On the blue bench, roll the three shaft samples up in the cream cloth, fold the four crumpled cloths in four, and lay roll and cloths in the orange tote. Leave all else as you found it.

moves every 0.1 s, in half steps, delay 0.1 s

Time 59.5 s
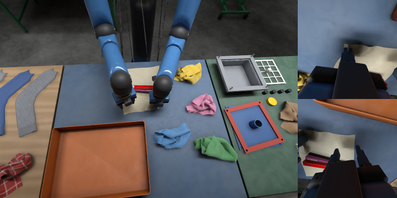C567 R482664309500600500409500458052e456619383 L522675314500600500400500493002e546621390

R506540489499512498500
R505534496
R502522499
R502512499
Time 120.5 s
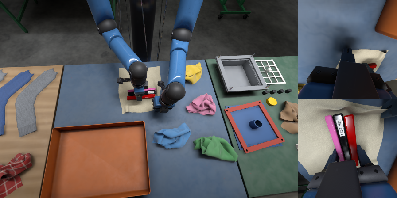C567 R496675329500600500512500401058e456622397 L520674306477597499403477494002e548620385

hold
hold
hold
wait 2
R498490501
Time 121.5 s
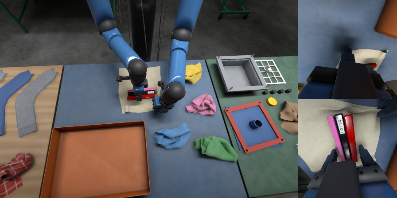C567 R495668328500600500510500401070e456622396 L520674306477597499403477494002e548620385

R483476483500530500492
R482486481500536500500
R481494480500538500496
R481500480500538500500
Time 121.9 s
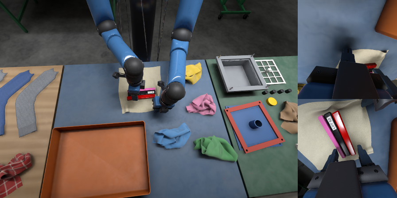C567 R491664324500600500485500401058e456622394 L520674306477597499403477494002e548620385

R481500480500538500497
R481500480500538500500
R481500480500538500496
R481500480500536500500
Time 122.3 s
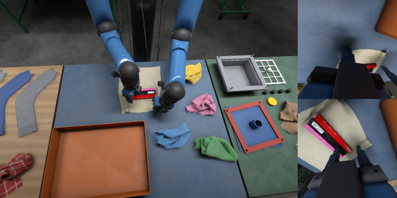C567 R488665320500600500460500408051e455621392 L520674306477597499403477494002e548620385

R479498480500536500496
R479498480500538500500
R481500480500538500497
R483502479500536500500
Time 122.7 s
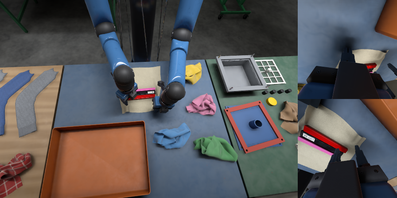C567 R483664316500600500436500423044e455621389 L520674306477597499403477494002e548620385

R485502478500536500500
R488502477500538500500
R493506477500538500500
R499508475498536501500
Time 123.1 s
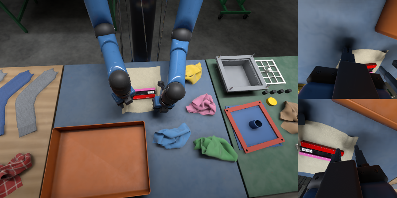C567 R480665311501600500417501445044e455620386 L520674306477597499403477494002e548620385

R501510471498536501497
R506514472500538500500
R508516471500538500500
R507520475500530500500
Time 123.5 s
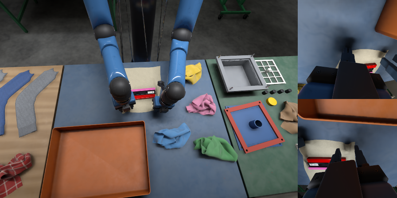C567 R481668305500600500404500470041e456618381 L520674306477597499403477494002e548620385

R506524483500522500500
R503524490500512500500
R501518497
hold
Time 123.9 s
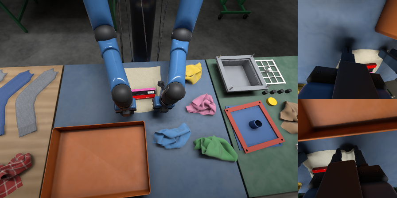C567 R482673301500600500401500484041e457616377 L520674305477597499403477494002e548620385

R501502502
R500500500
hold
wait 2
R499502503
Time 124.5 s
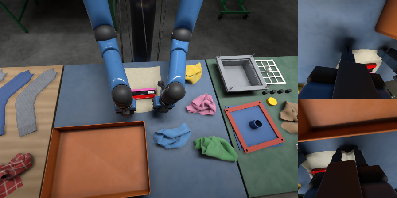C567 R482674301500600500401500484041e457616377 L520674306477597499403477494002e548620385

R498506505
R498506505
R499504503
R499502503
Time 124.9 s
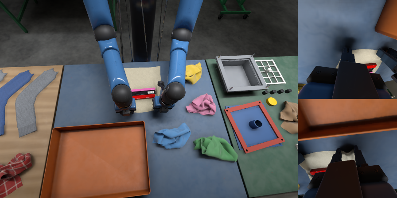C567 R482675302500600500401500484041e457616378 L520674306477597499403477494002e548620385

R499502503
hold
R501500502500500500490
R500500500500500500490
R500500500500500500490
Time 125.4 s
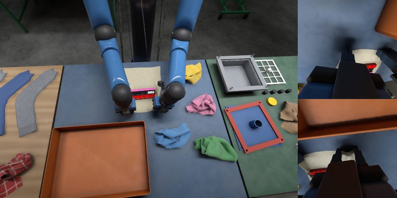C567 R482676302500600500401500484041e457617378 L520674306477597499403477494002e548620385

hold
hold
R500500500500500500504
R500500500500500500495
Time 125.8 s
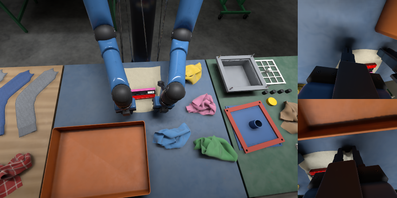C567 R482676302500600500401500484031e457617378 L520674306477597499403477494002e548620385

hold
R500500500500500500490
R500500500500500500490
hold
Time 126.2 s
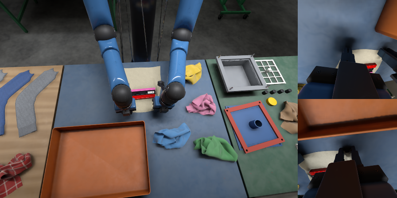C567 R482676302500600500401500484025e457617378 L520674306477597499403477494002e548620385

hold
R500500500500500500494
hold
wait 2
R498500501500500500492
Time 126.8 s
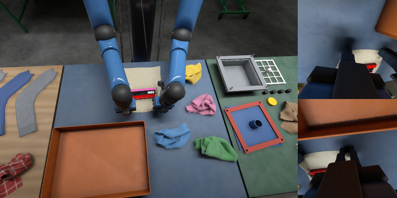C567 R482676302500600500401500484019e457617378 L520674306477597499403477494002e548620385

hold
R498500501
R498500501500500500494
R498500501498500501494
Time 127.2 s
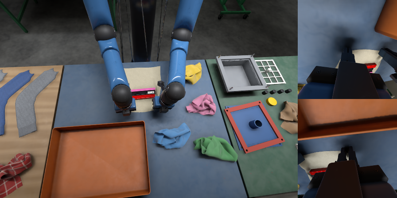C567 R482676302500600500401500484012e457617378 L520674305477597499403477493002e548620385

R498500501498500501495
R498500501501500502495
R498500501501500502495
hold
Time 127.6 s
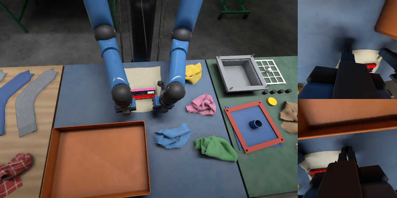C567 R482676302500600500401500484010e457617378 L520674306477597499403477493002e548620385

hold
R498498501498500501500 L501498502497500499500
R498494501496500500500 L501494504495500498500
R499490503491500499500 L500492504490500497500
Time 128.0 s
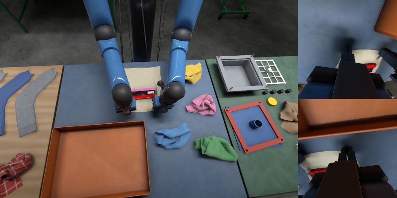C567 R482675302500600499401500484010e457617379 L520674306477597497403477494002e548620385

R498486505488500498500 L500490504486500497500
R498482505485500500500 L499484507480500497500
R500480506482500499500 L499480509477500496500
R501478508480500497500 L498482512477500496500
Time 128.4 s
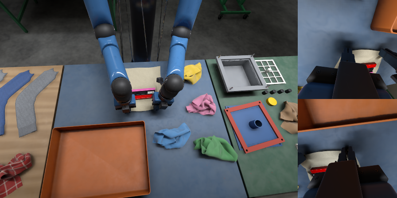C567 R482671303502599487401500484010e455620386 L519670307479596483402478497002e549623394

R499478509478500498500 L498482512477500496500
R499480509475500497500 L499482513479500496500
R497480510475500497500 L499484513480500497500
R497482510477500496500 L498484512480500497500
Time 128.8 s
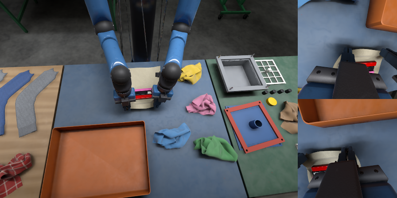C567 R482667306504595470401499484010e452623397 L519666310482593468402480500002e551624405

R498482512477500496500 L499484513480500497500
R499484513478500498500 L498486516480500497500
R498486516478500498500 L499488518480500497500
R496488517480500497500 L499490518481500497500
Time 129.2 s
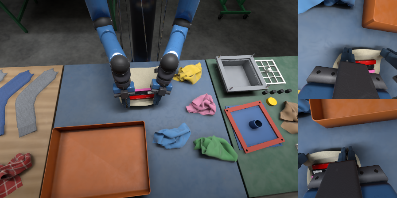C567 R482664308506590456401499484010e449624405 L519663313483588455402482502002e553625412

R497490519481500497500 L499490518481500497500
R497492519482500499500 L497490519481500497500
R497490519482500499500 L497492519482500499500
R499490518482500499500 L499492518482502499500
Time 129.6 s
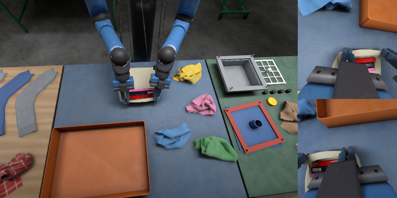C567 R481661312507583444401498484010e445625416 L518661317485581443401485505002e557624422

R497490520482500499500 L499490520481500497500
R497492520481500497500 L497490520483500496500
R497492519481500497500 L497492520484500498500
R495492519482500499500 L499492520482500499500
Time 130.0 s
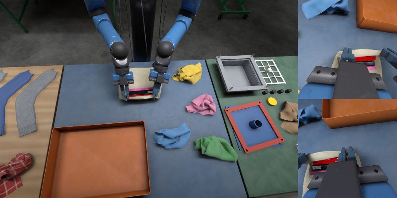C567 R480660316509574433401498485010e440624425 L517659321486573433401487507002e562623430

R497492520482500499500 L499492520482500499500
R497494520482500499500 L497494520483500496500
R496494521484500498500 L497494520483500496500
R496494521484500498500 L497496520484500498500
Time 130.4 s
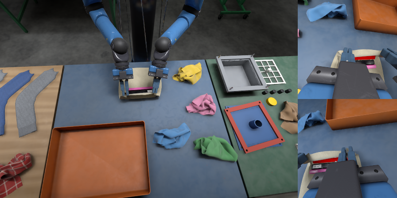C567 R480658321510564424401498485010e434622433 L517658325487564424401490508002e568621436

R496496521484502498500 L497498520487500499500
R497498520484502498500 L498500522486500497500
R497502520487500499500 L497500520486500497500
R497502519489498500500 L499500518488500498500
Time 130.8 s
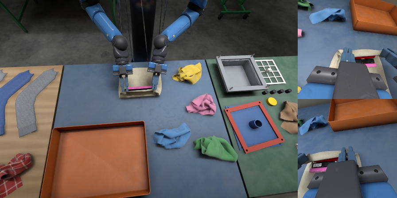C567 R479657325511555417401498486010e428619439 L516657330488555417401493509002e574618438

R498502516493498499500 L497500514491502499500
R498502512496500500500 L500502511
R499500507496502500500 L500502506497500499500
R499500503
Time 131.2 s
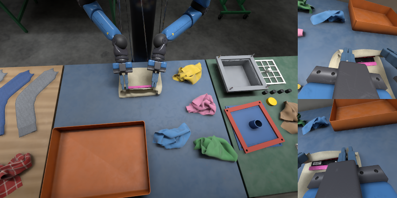C567 R479658328511550414401497485010e425618442 L516658333488551415401493510002e579617439

hold
hold
hold
R499500503 L501500502
L500500504
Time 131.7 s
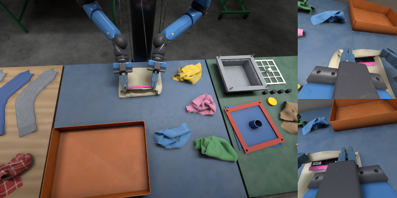C567 R479658329511550414401498486010e424618442 L516658333488550414401494510002e579617439

R499500507 L500500506
R499500509 L499500509
R498502512 L500502511
R497502514 L499502513
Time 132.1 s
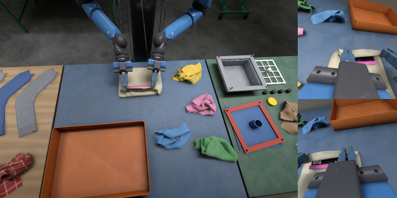C567 R479658330511550414401497486010e423617442 L516658334488550414401494510002e580617439

R498500516 L500502515
R497500514 L499500513
R498502512 L498502512
R497502510 L499502509
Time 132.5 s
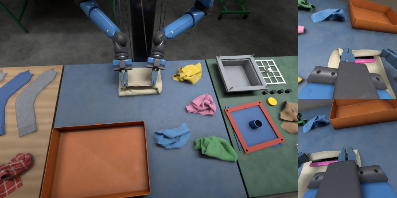C567 R478658333511550414401498486010e420616443 L515658337488550414401494510002e583616438

R499500507 L500500506
R500500504 L500500504
hold
hold
